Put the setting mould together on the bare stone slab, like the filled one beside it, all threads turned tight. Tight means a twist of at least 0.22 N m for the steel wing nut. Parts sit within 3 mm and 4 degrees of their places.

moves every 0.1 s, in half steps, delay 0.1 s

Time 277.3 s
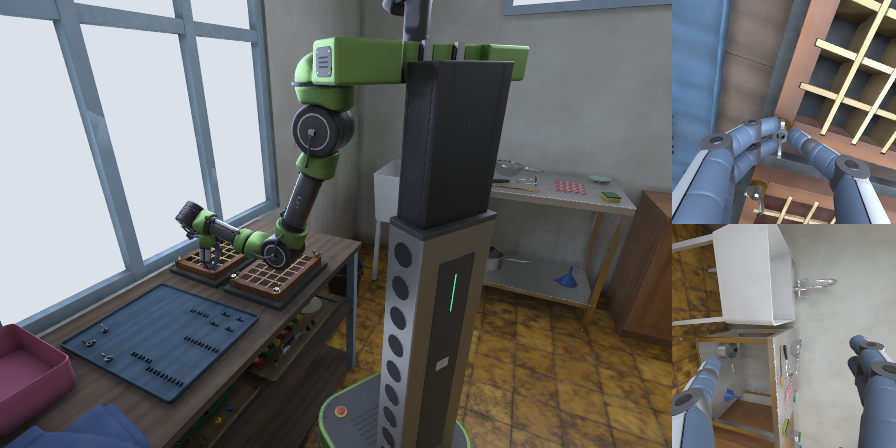C523 R626602642529528592508404527126t500425646i512574647m488574647e592621530 L386658525499600500525500597007t500512646i512488646m488488647e460615475

Lt500502500i500498500m500498500
Lt500504500i500497500m500496500
Lt500504500i500495500m500495500
Lt500508500i500492500m500493500
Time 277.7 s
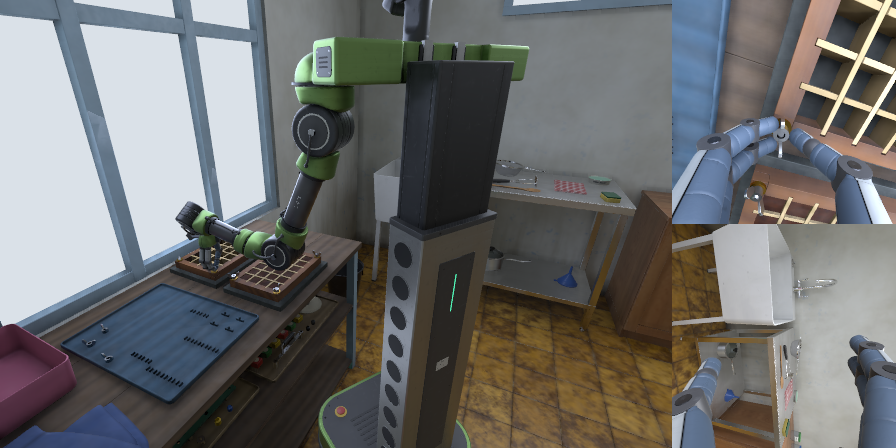C523 R626602642529528592508404527126t500425646i512574647m488574647e592621530 L386658525499600500525500597014t500516646i512485647m488484647e460615475

Lt500506499i500495500m500496500
hold
Lm500499500
hold
hold
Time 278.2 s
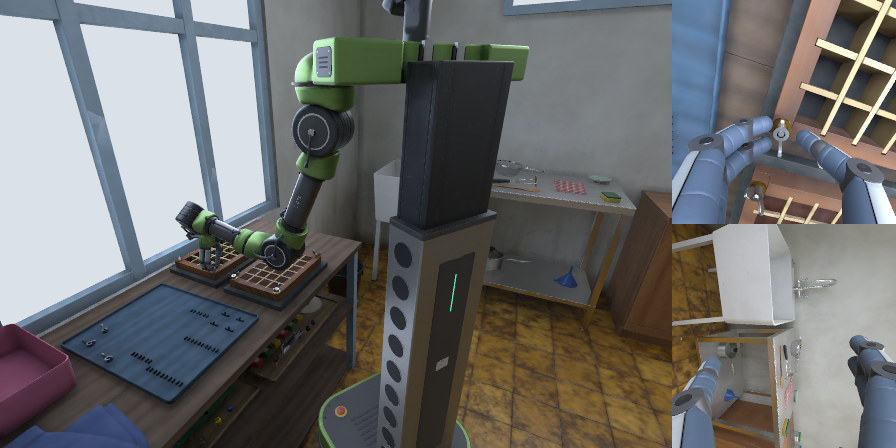C523 R626602642529528592508404527126t500425646i512574647m488574647e592621530 L386658525499600500525500597024t500521645i512480647m488480647e460615475

L522496491t500504500i500495500m500495500
L539494479501498498500t500507500i500493500m500493500
L544492455
L532492435
L495494428
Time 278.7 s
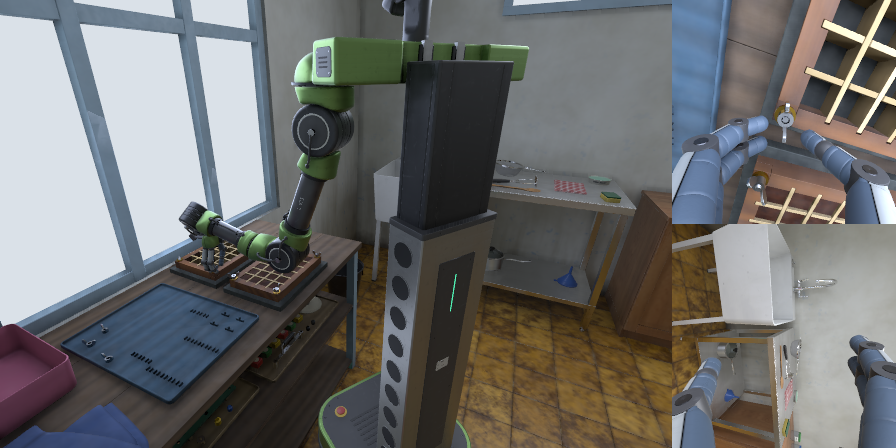C523 R626602642529528592508404527126t500425646i512574647m488574647e592621530 L391658521500600500524500597036t500528645i512474647m488474647e466618471

L462498437498500499500
L437500465
L430500497
L441498529
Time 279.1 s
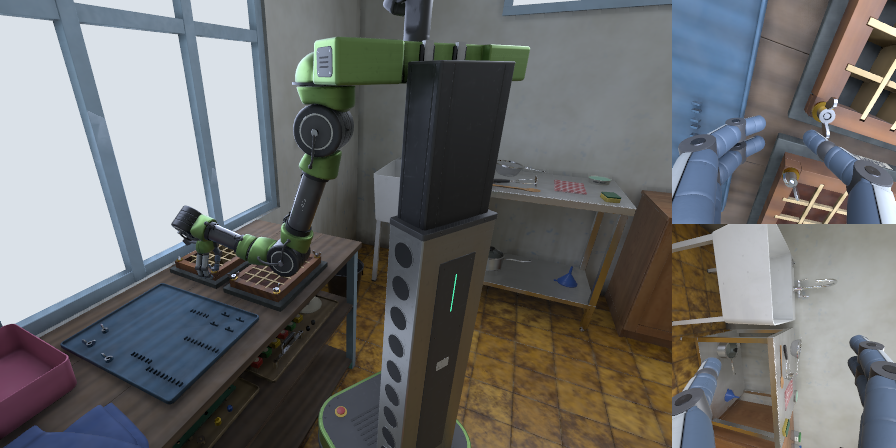C523 R627602642529528592508404526126t500425646i512574647m488574647e592621530 L385657512500600500524500597038t500528645i512473647m488473647e461616471

L458498549
L490498557
L518498558
L545500540
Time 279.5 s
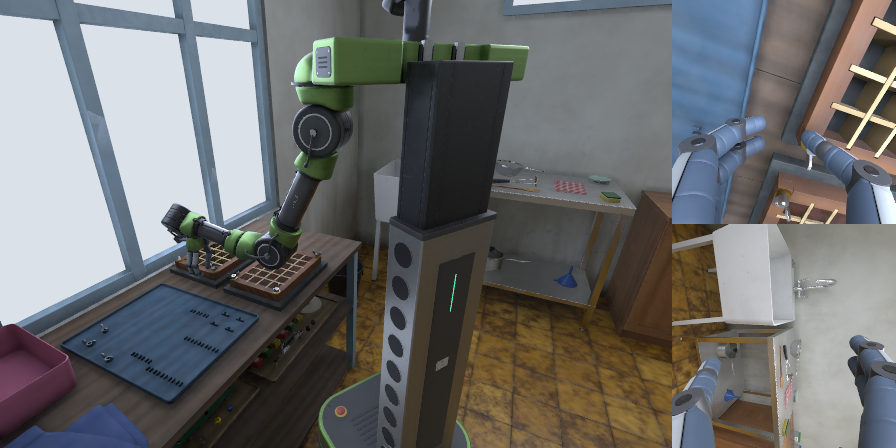C523 R626602642529528592508404526126t500425646i512574647m488574647e592621530 L379657520500600500524500597036t500526645i512473647m488473647e455613475

L562498515t500503501
L559500480
L544498455
L514500440
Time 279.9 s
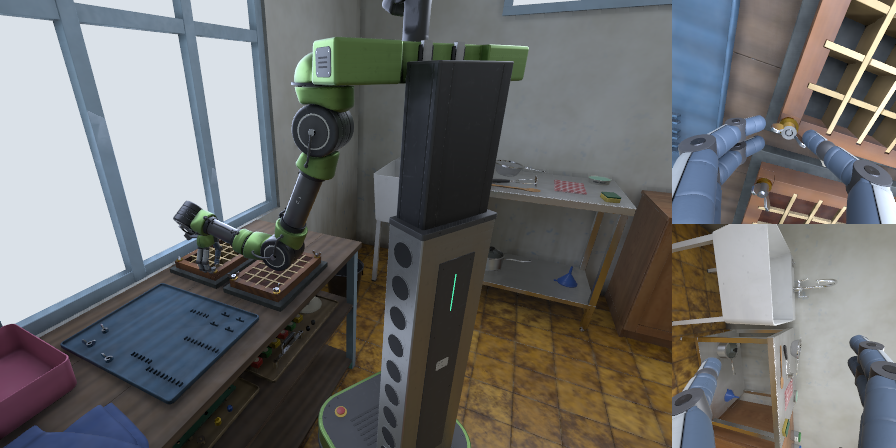C523 R626602642529528592508404527126t500425646i512574647m488574647e592621530 L387657522500600500524500597039t500529646i512473647m488473647e463617473

L483500440
L456500458
L441500484t500497500
L445500517t500496500
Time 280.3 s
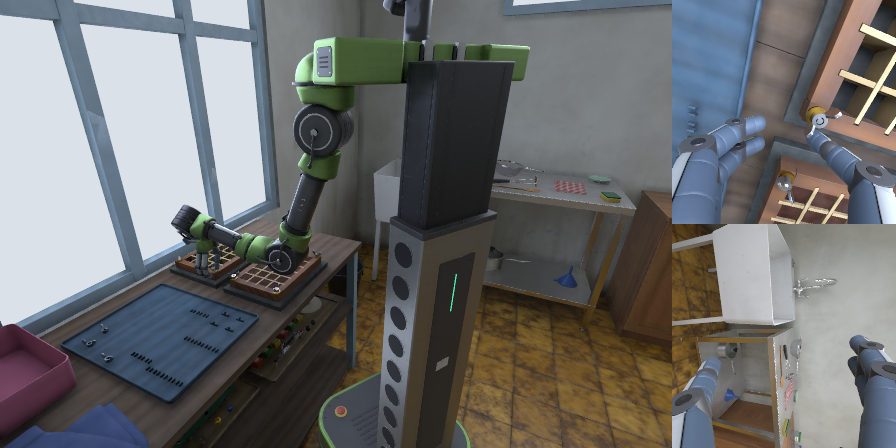C523 R627602642529528592508404526126t500425646i512574647m488574647e592621530 L385658514501600500524500597041t500532646i512473647m488473647e461616471

L456500545t500497500
L486500560t500498500
L517498560
L548498539t500502500
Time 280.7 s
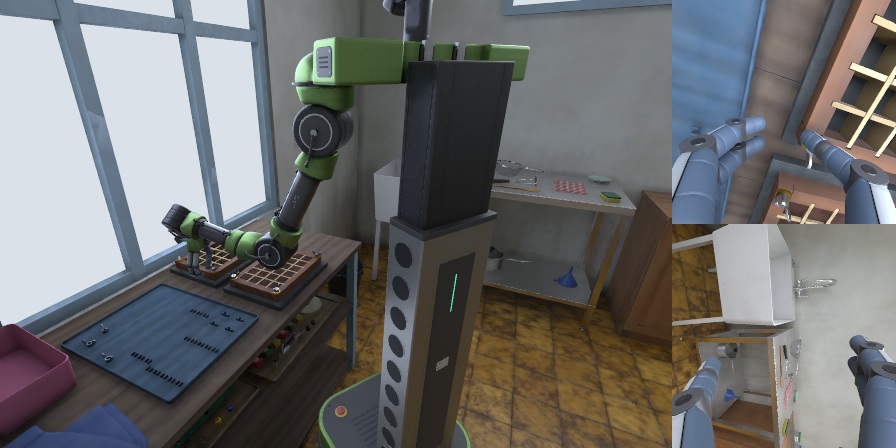C523 R626602642529528592508404526126t500425646i512574647m488574647e592621530 L379658520501600500524500597035t500525645i512473647m488473647e456613475

L562498510t500503500
L559498475t500503500
L542498451t500503500
L509500440t500502500
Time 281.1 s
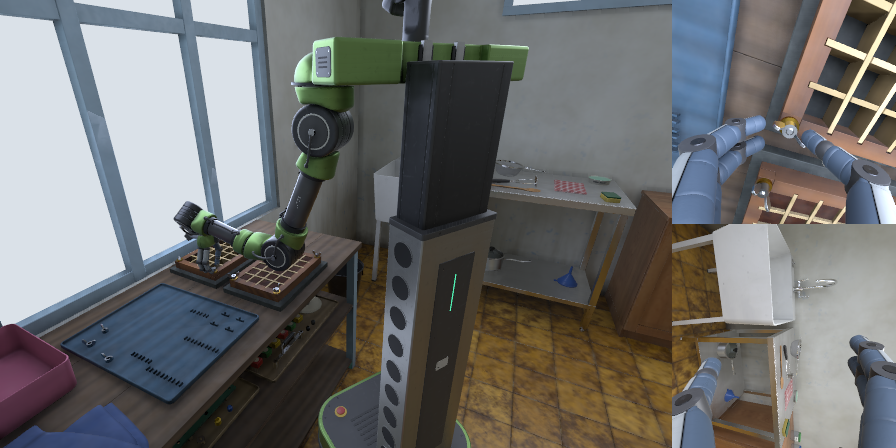C523 R627602642529528592508404527126t500425646i512574647m488574647e592621530 L388658522500600500524500597038t500528646i512473647m488473647e463617472

L479500443
L451500463
L438500490t500497500
L445500522t500496499
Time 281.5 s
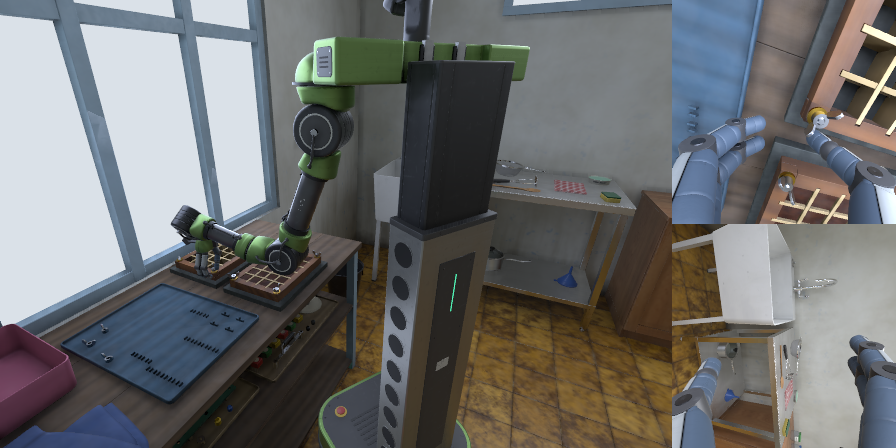C523 R627602642529528592508404527126t500425646i512574647m488574647e592621530 L385658514500600500524500597041t500532646i512473647m488473647e460616471

L461500548t500496499
L491498560t500497500
L523498558
L549498535t500502501
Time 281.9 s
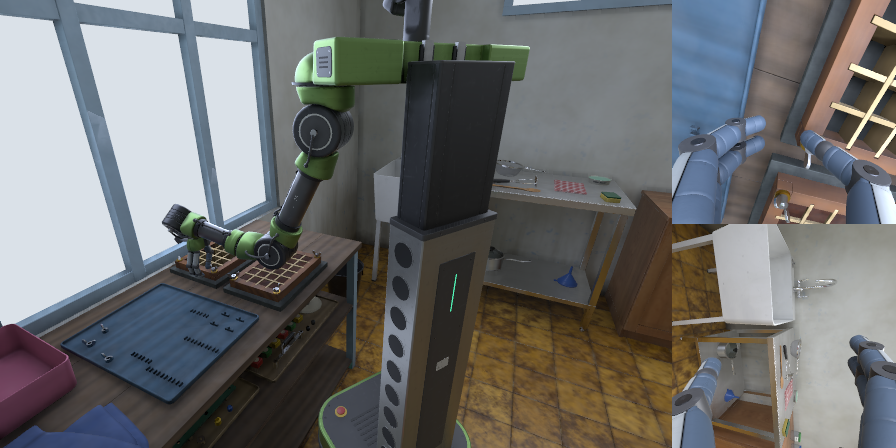C523 R626602642529528592508404526126t500425646i512574647m488574647e592621530 L379658520501600500524500597034t500524644i512473647m488473647e456613475

L564498507t500504501
L558500473t500505501
L538500450
L503500439t500502500
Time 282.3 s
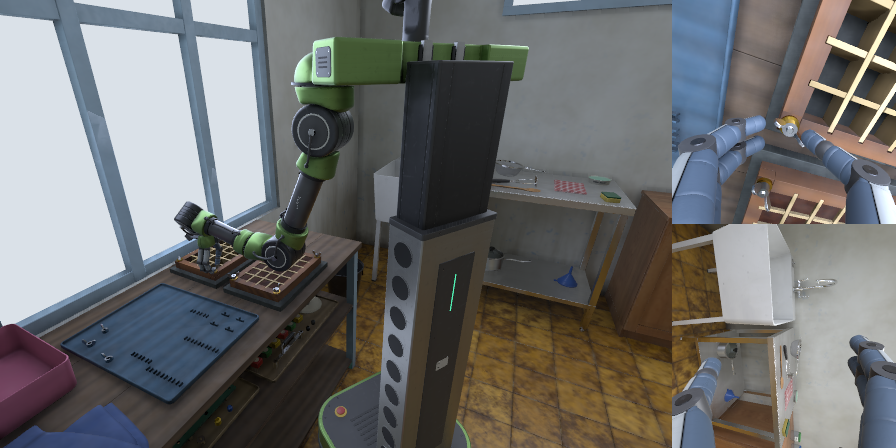C523 R627602642529528592508404527126t500425646i512574647m488574647e592621530 L388658521500600500524500597039t500529646i512473647m488473647e464617472

L474500445
L450500466
L439500492t500497499
L448500515t500495499
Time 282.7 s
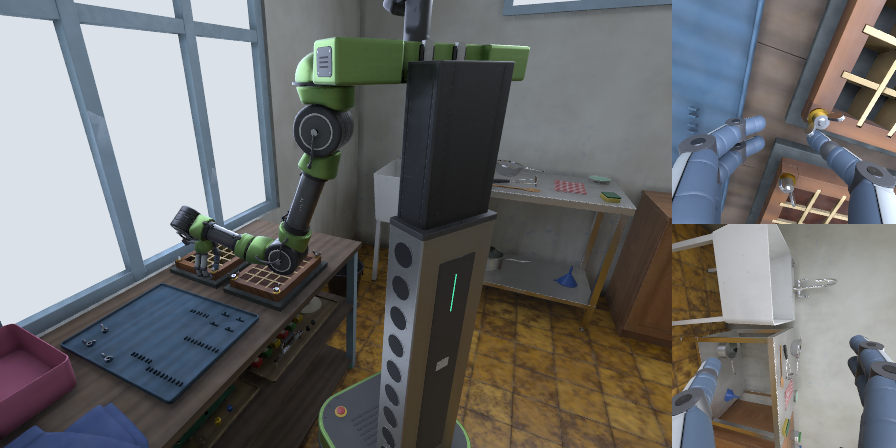C523 R627602642529528592508404526126t500425646i512574647m488574647e592621530 L385658514501600500525500597041t500531646i512473647m488473647e460616471

L463502526
L484502528
L496500522
L502500514t500503501
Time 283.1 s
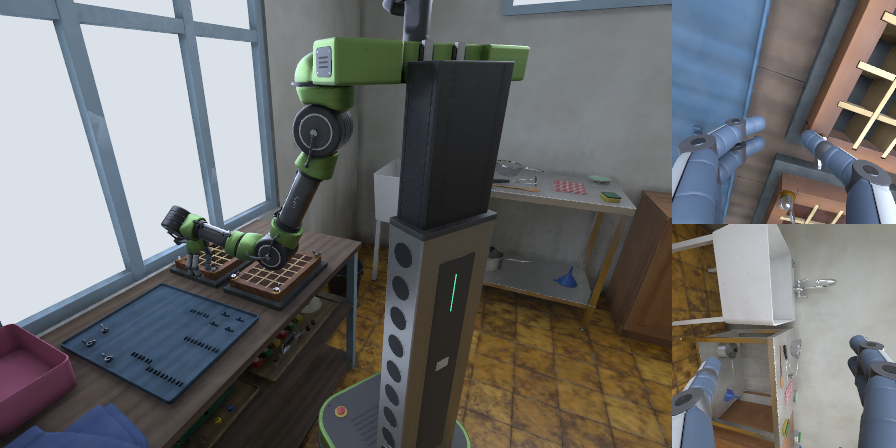C523 R626602642529528592508404527126t500425646i512574647m488574647e592621530 L379658517500600500524500597035t500525644i512473647m488473647e456614473

hold
Lt500506502
hold
Lt500507502
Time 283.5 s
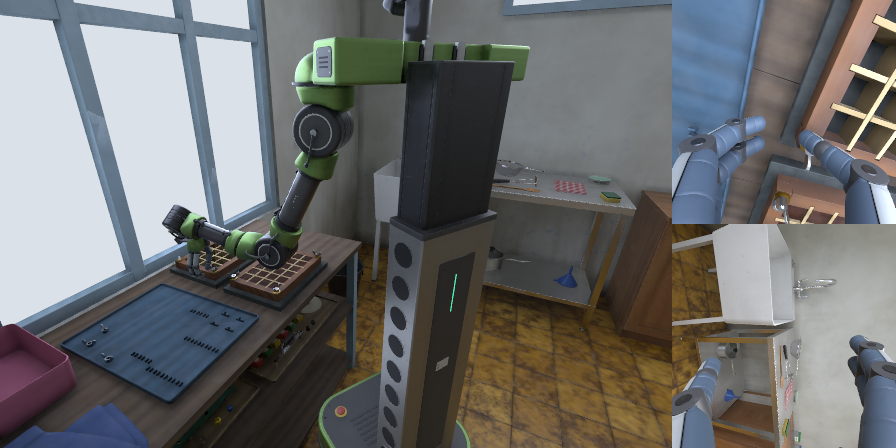C523 R626602642529528592508404526126t500425646i512574647m488574647e592621530 L379658518500600500524500597034t500524645i512473647m488473647e456614473

Lt500508502
hold
Lt500508501
Lt500508501
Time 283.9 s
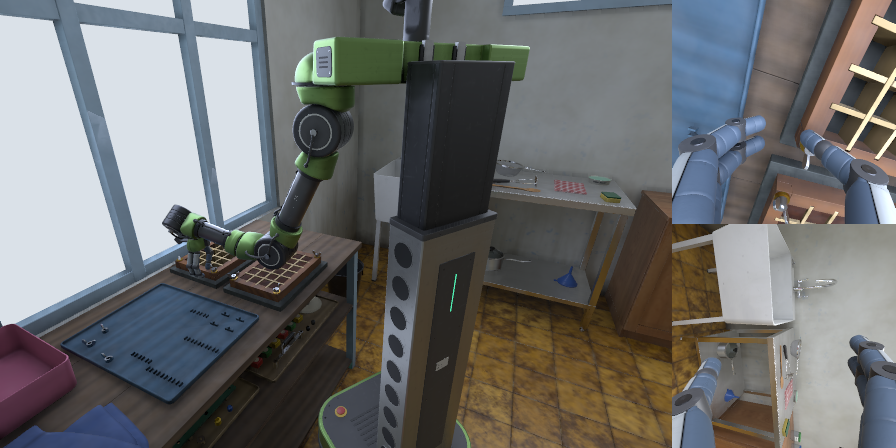C523 R626602642529528592508404526126t500425646i512574647m488574647e592621530 L379658518500600500524500597035t500526646i512473647m488473647e456614473

Lt500509501
hold
Lt500509501
hold
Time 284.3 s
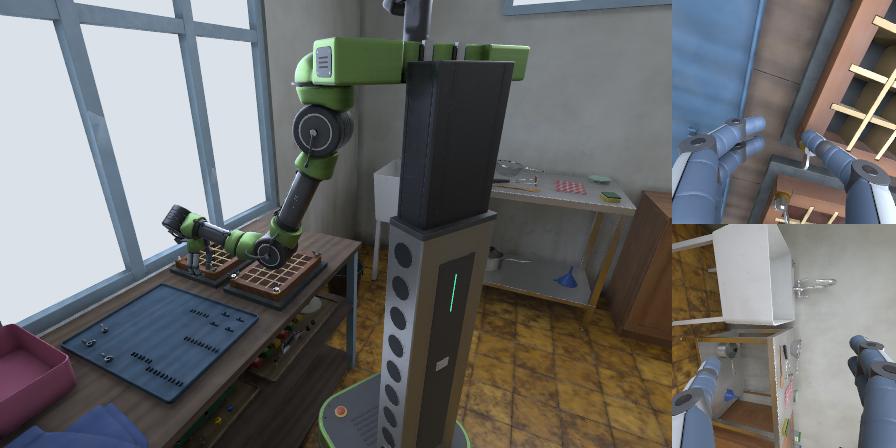C523 R626602642529528592508404526126t500425646i512574647m488574647e592621530 L379658518500600500524500597037t500527646i512473647m488473647e456614473

L504498502
L504492497
L504486493501502507500t500508501
L504482488506510521500
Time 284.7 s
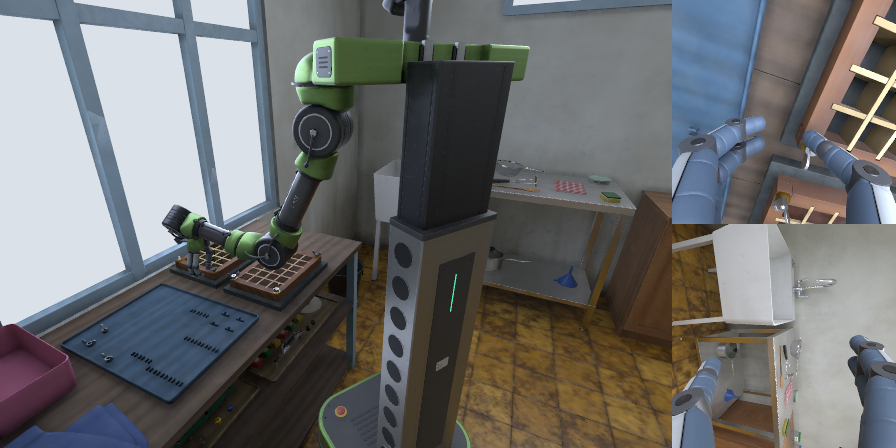C523 R626602642529528592508404526126t500425646i512574647m488574647e592621530 L379658517500600500524500597039t500530646i512473647m488473647e456614473

L499484475507524537500t500498500i500502500m500502500
L491486455502548546500t500487497i500507498m500507498
L480490432492572552500t500476493i500514496m500515496
L470494412479594556500t500471488i500520493m500520493
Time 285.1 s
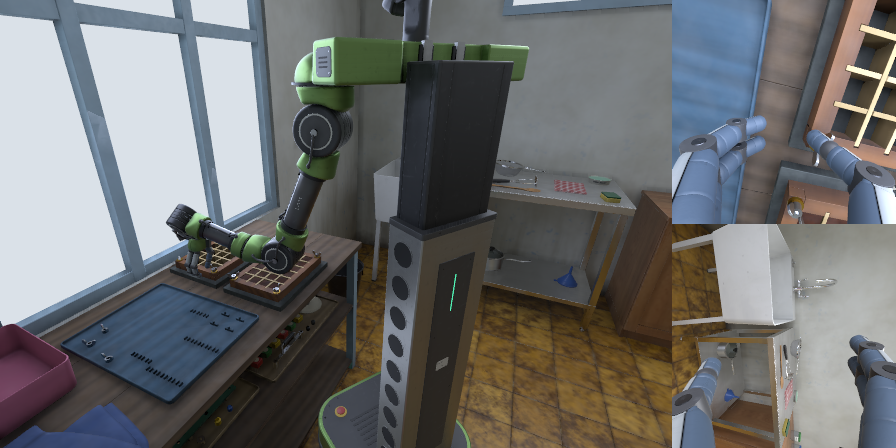C523 R627602642529528592508404526126t500425646i512574647m488574647e592621530 L377656513480598504540505592032t500526645i512477646m488477646e463617470

L462500396465606557500t500504501i500496501m500496501
L458502390453612555500
L457500388444614550500
L456500385436614544500i500494502
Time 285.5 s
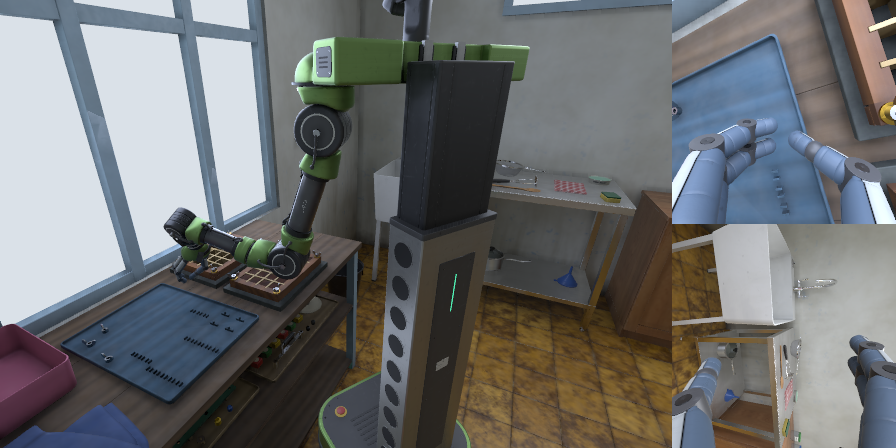C523 R626602642529528592508404526126t500425646i512574647m488574647e592621530 L370655496452588506577539551025t500521644i512479645m488479645e466618466

L457500383432612534500t500503501
L455498384428612520500
L451498382428612507500
L449498381427614495500
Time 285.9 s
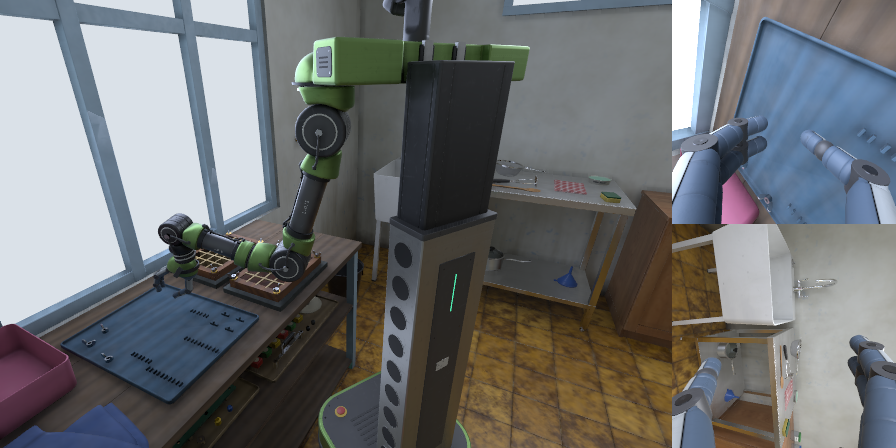C523 R627602642529528592508404526126t500425646i512574647m488574647e592621530 L363655477441580510577560478034t500526645i512475647m488475646e465618464

L449498381432616484500
L447496380439620474500
L447502380447622467500
L446512382457624461500
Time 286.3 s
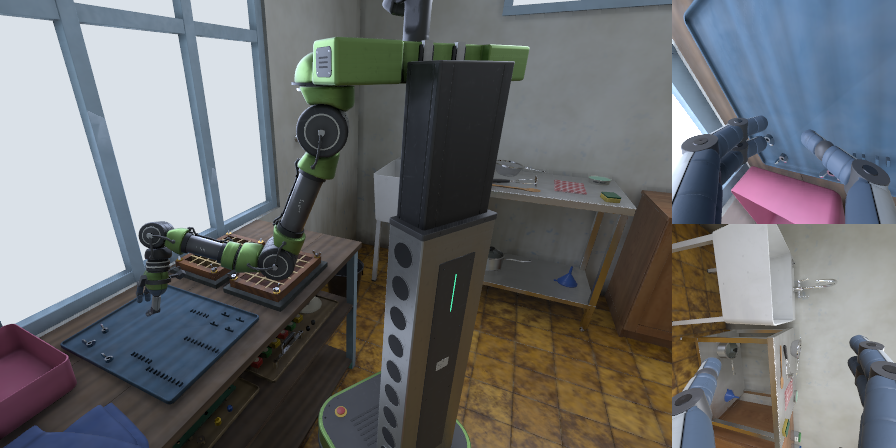C523 R626602642528528592508404526126t500425646i512574647m488574647e592621530 L354655458457589514544535417034t500526645i512475647m488475646e454614461

L448524388468620457500
L452536398482608455500
L462538419491588460500
L475532443496562471500
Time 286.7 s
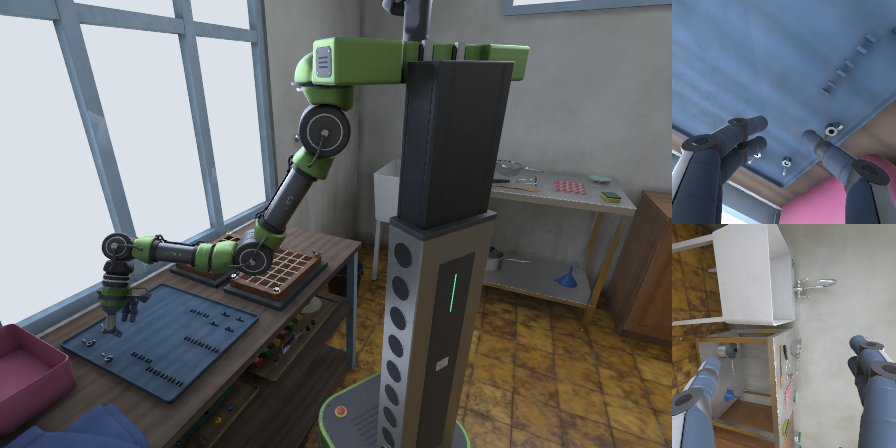C523 R626602642528528592508404526126t500425646i512574647m488574647e592621530 L347660440492598517487516402034t500526645i512475647m488475646e438604455

L485520468499536484500
L495508484501518494500
hold
L501498498
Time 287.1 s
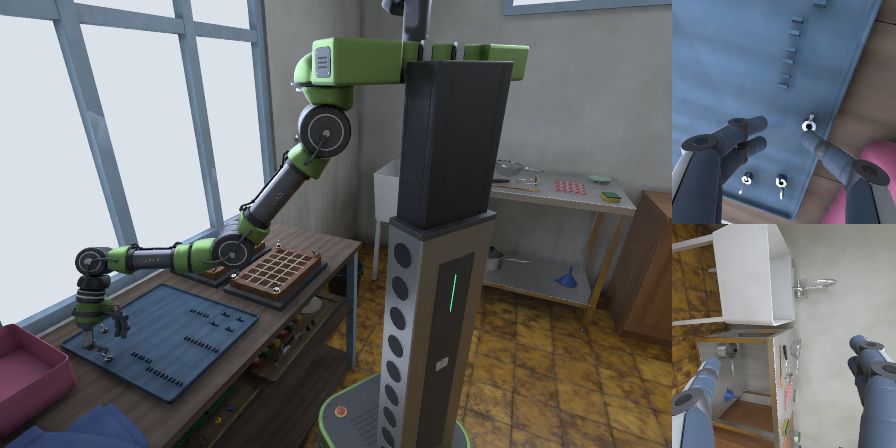C523 R626602642529528592508404526126t500425646i512574647m488574647e592621530 L345664434506598517468518407034t500526645i512475647m488475646e433600453

hold
hold
L500506500
L500514500
L503520499
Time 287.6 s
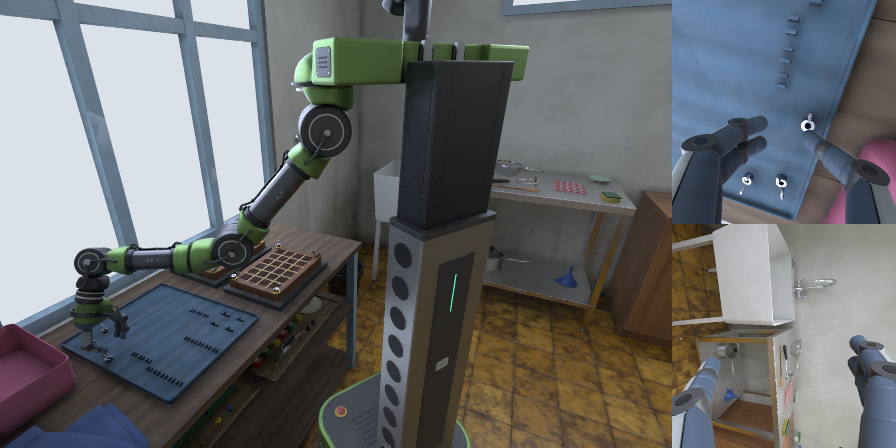C523 R626602642529528592508404526126t500425646i512574647m488574647e592621530 L344665434506598517468518407034t500526645i512475647m488475646e432600453

L503522499
L503518499499498502500
L501514498
hold
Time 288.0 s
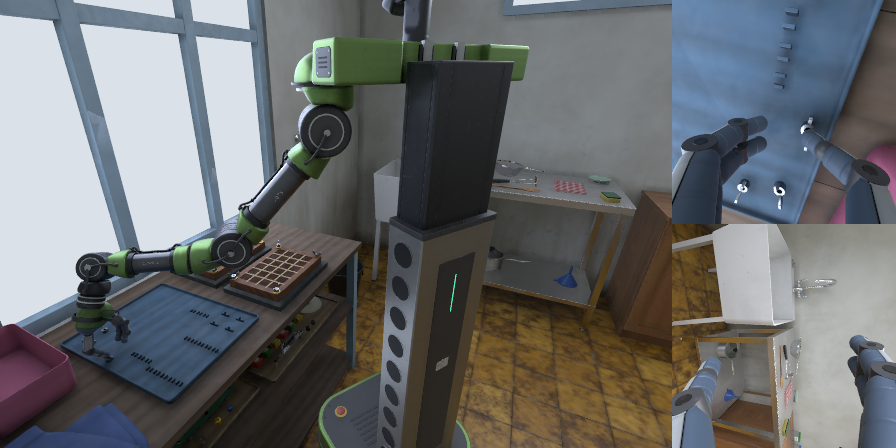C523 R626602642529528592508404526126t500425646i512574647m488574647e592621530 L344668434505598517468517407034t500526645i512475647m488475646e432600453

L503502499
L505502504
L507502508
L510502512
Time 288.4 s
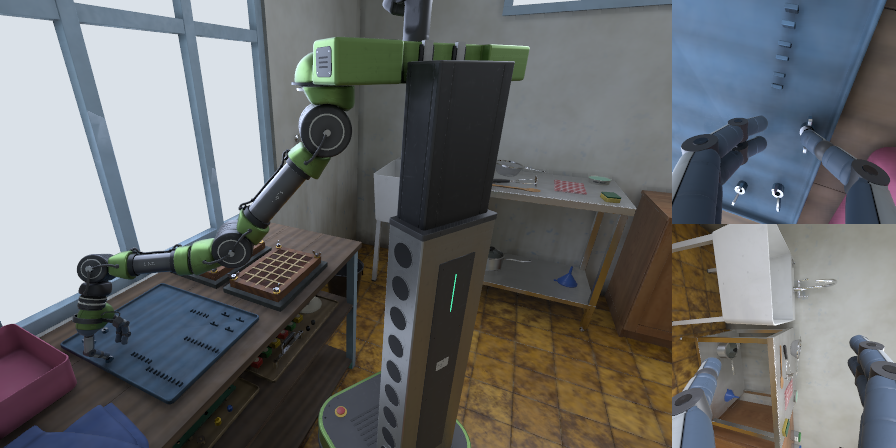C523 R626602642529528592508404526126t500425646i512574647m488574647e592621530 L344669434505599516468517407034t500526645i512475647m488475646e432600453

L509502513
L508502511501500498500
L505500507
L504492502
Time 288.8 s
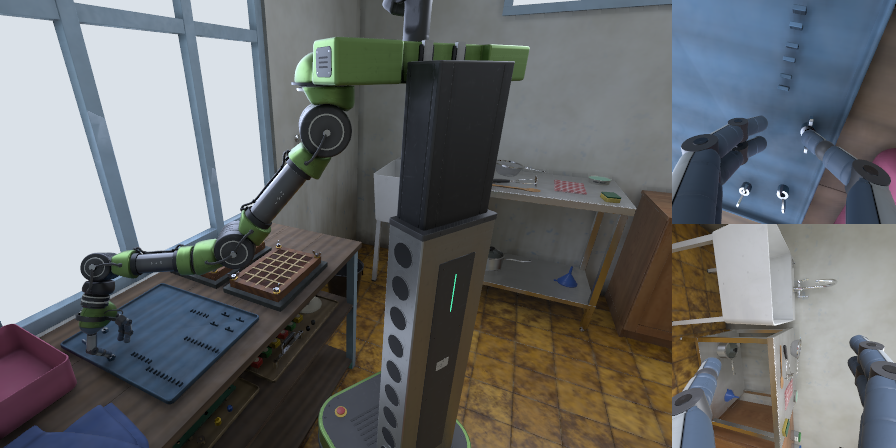C523 R626602642529528592508404526126t500425646i512574647m488574647e592621530 L345669436505599516468517407034t500527645i512475647m488475646e433601454

L503486499500500500500t500496501i500504500m500503501
L497480487492500503500t500495500i500505500m500504500
L494480477481500506500t500495500i500505500
L493482470476500508500i500501500m500502500
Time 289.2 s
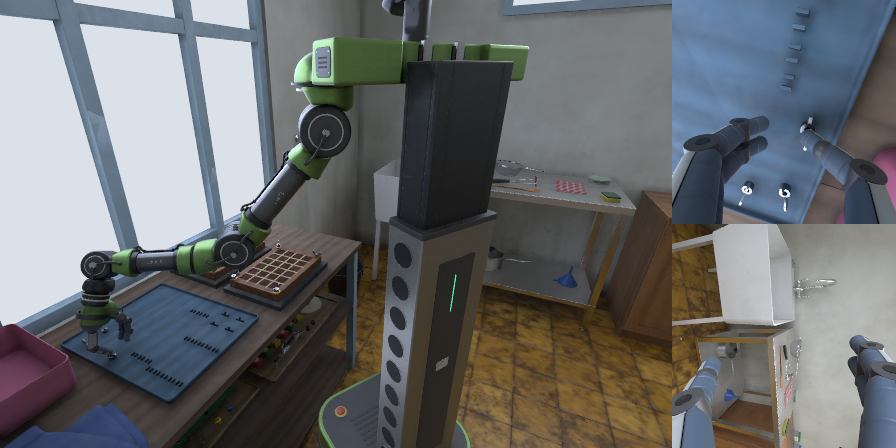C523 R626602642529528592508404526126t500425646i512574647m488574647e592621530 L345667435505599514468515406028t500523646i512478647m488478647e434601454

L492484467473500509500t500492498i500505499m500506499
L494488475481500506500t500497500i500502500m500503500
Lt500493498i500506499m500505499
Lt500487494i500512496m500510496
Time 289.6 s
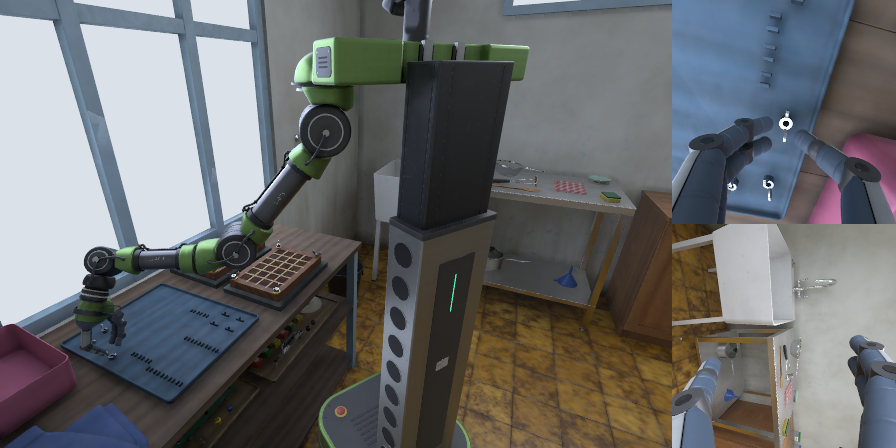C523 R626602642529528592508404526126t500425646i512574647m488574647e592621530 L344665430501600501468501405019t500518645i512482646m488482646e435602455

Lt500502501i500500501m500500501
L502498501499500502500i500497501
hold
hold
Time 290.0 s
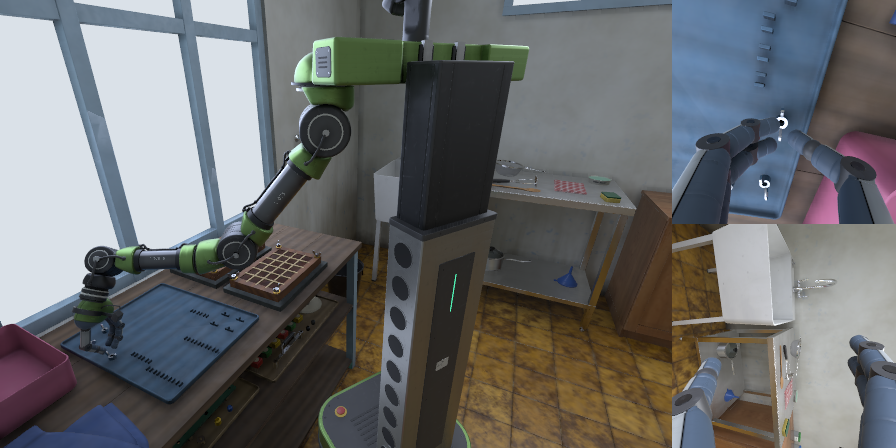C523 R626602642529528592508404526126t500425646i512574647m488574647e592621530 L343665430500600500468500405016t500517645i512484646m488484646e435602455

Lm500499500
L503502499i500499500
L504508497500502500500
L504516497
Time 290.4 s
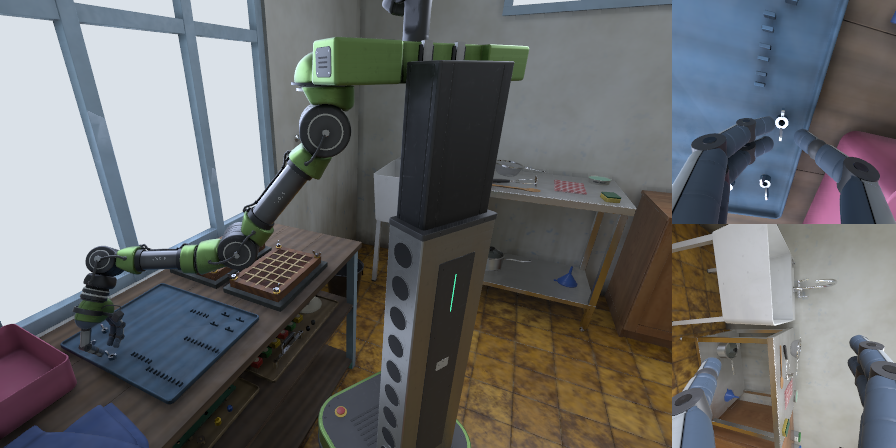C523 R626602642529528592508404526126t500425646i512574647m488574647e592621530 L343666430500600500468500405020t500519646i512482647m488482647e435602455

L504522497
L503526499
L503526499
L501522498
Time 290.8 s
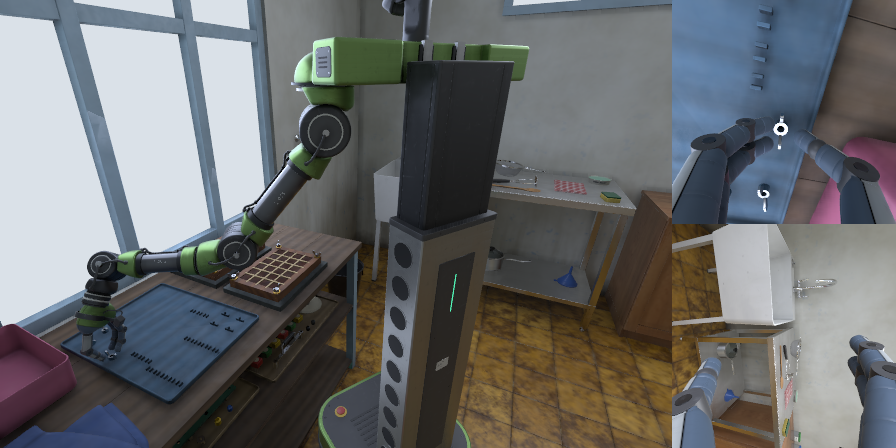C523 R626602642529528592508404526126t500425646i512574647m488574647e592621530 L344670430500600500467500406020t500519646i512482647m488482647e435602455

L503516499
L503510499
hold
Lt500501500
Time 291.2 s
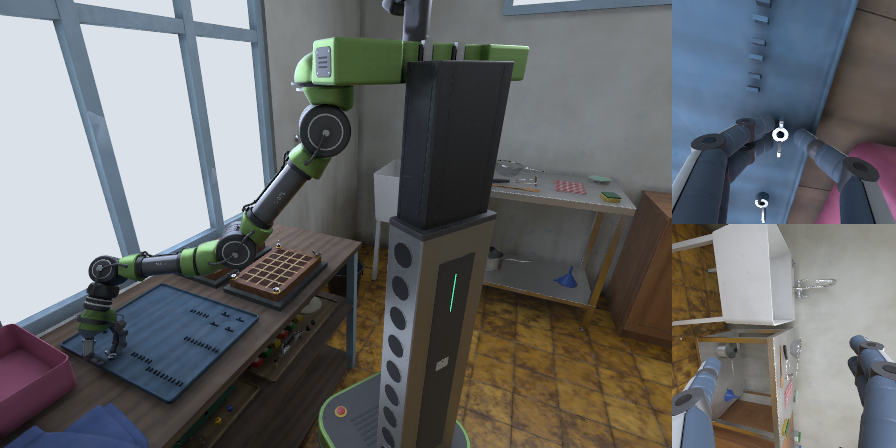C523 R626602642529528592508404526126t500425646i512574647m488574647e592621530 L344672430500600500467500406019t500518646i512482647m488482647e434602455

hold
L501500498t500495500i500505500m500505500
hold
Lm500505500
Lt500495500i500505500m500505500
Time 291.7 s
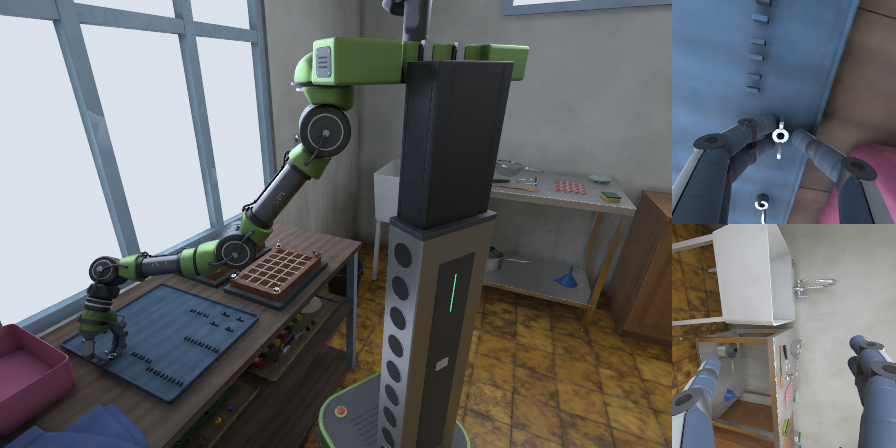C523 R626602642529528592508404526126t500425646i512574647m488574647e592621530 L344672430500600500467500406012t500515646i512486647m488486647e434602455

Lt500495500i500505500m500505500
Lt500499500i500505500m500503500
Lt500497499i500502499m500503499
Lt500494497i500503498m500504498
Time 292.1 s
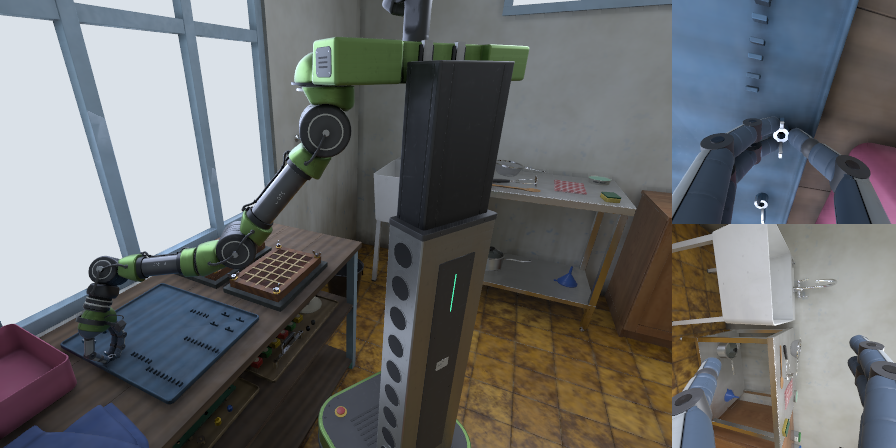C523 R626602642529528592508404526126t500425646i512574647m488574647e592621530 L343672430500600500467500406008t500513646i512488647m488488648e434602455

L503496499
L503492499t500492497i500505498m500505498
L502486501t500493498
L502484501
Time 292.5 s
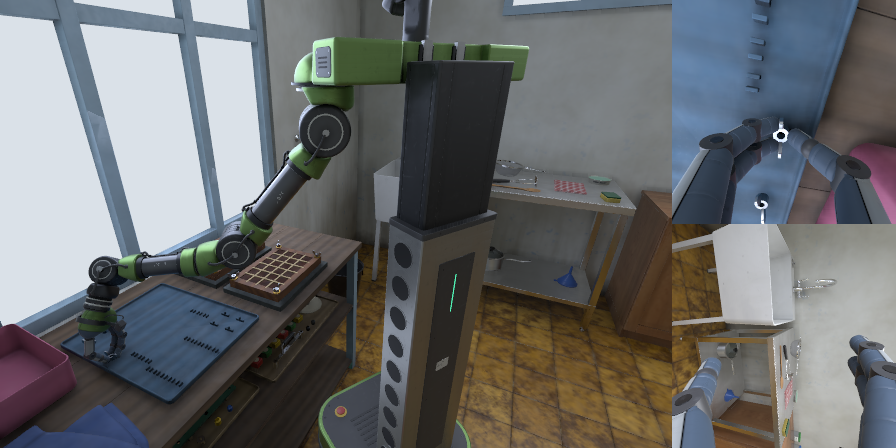C523 R626602642529528592508404526126t500425646i512574647m488574647e592621530 L344672430500600500467500406006t500512645i512488647m488488647e434602455

L502484501
hold
hold
hold
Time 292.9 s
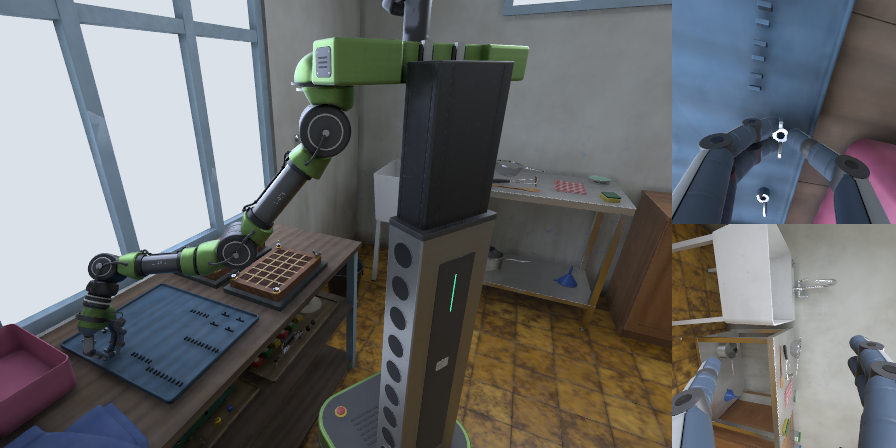C523 R626602642529528592508404526126t500425646i512574647m488574647e592621530 L344670430500600500467500406006t500512646i512488647m488488647e435602455

hold
L507486508500496504500
L514470522499490511500
L530440553502476523500
L546416583505462536500
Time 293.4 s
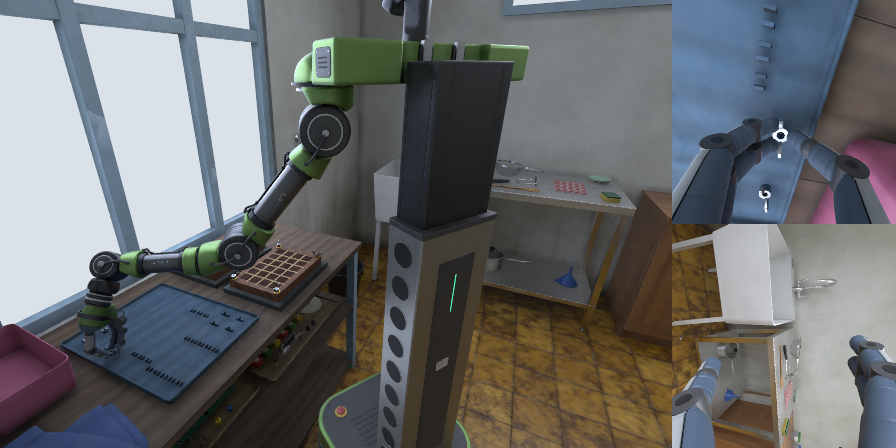C523 R626601642529528592508404526126t500425646i512574647m488574647e592621530 L344667432496600499470498405006t500512646i512488647m488488647e439605457

L565406617513448542500
L577414643521438544500
L586440660532432543500
L588468666542430541500
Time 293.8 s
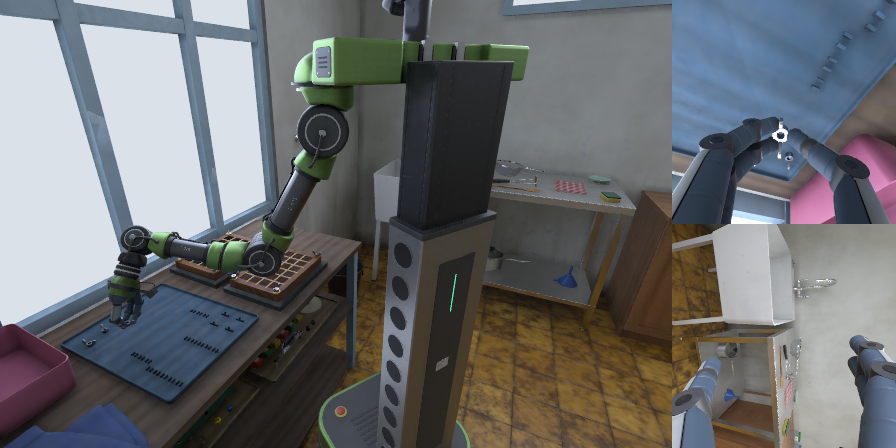C523 R626602642529528592508404526126t500425646i512574647m488574647e592621530 L354653452473596502499502400006t500512646i512488647m488488647e456615464

L589488668553432537500
L589498668560434532500
L589502668565438521500
L588502670567440509500
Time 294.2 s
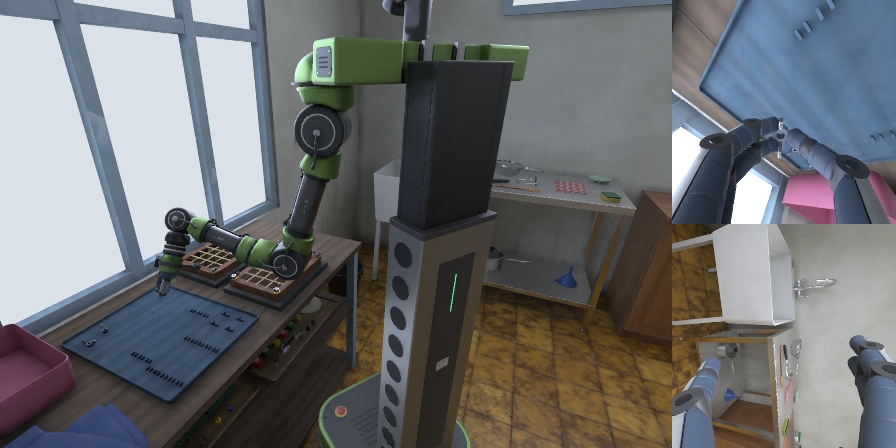C523 R626602642529528592508404527126t500425646i512574647m488574647e592621530 L367650481449585513533533412006t500512646i512488647m488488647e472619467

L586502669570444499500
L585502671570446490500
L585502671568446480500
L585500671565446472500
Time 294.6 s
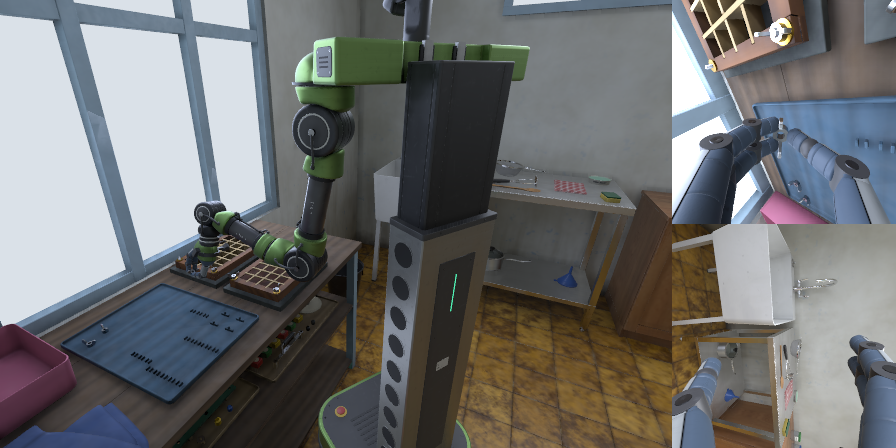C523 R627602642529528592508404527126t500425646i512574647m488574647e592621530 L381651509442577526557562445006t500512646i512488647m488488647e478621468

L583500672558446459500
L583500672550446449500
L582498674535444437500
L581498676524440429500
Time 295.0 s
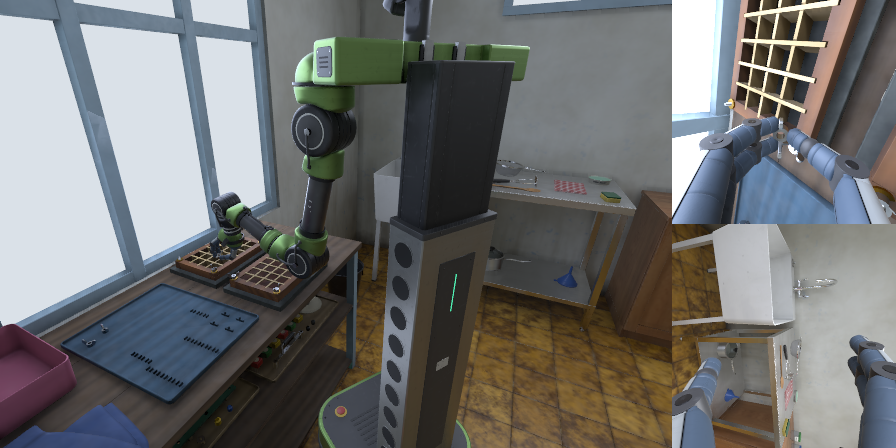C523 R627602642529528592508404527126t500425646i512574647m488574647e592621530 L394651538449579533581558487006t500512646i512488647m488489647e475619474

L578498677508436426500
L576498671494434426500
L571498655485438435500
L562498633478446445500
